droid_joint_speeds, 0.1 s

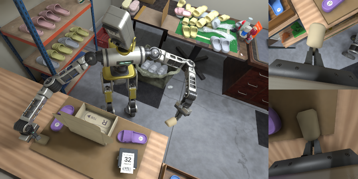R joints 47 63 -37 41 63 -85 90, 400 -653 819, -4 -8 -100, 87 -49 0, 7. L joints 52 70 -51 101 -93 67 -52, 490 321 923, 36 -32 -88, -92 -28 -27, 7. Torso joints 394. Base. Camera 829 -189 1912, -53 22 -82, 22 97 11

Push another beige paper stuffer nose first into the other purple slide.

[0.01, 0.07, 0.02, 0.12, 0.01, -0.09, 0.04, 1.00, 0.00, 0.00, 0.00, 0.00, 0.00, 0.00, 0.00, 1.00, 0.000, 0.000, 0.000, 0.00]
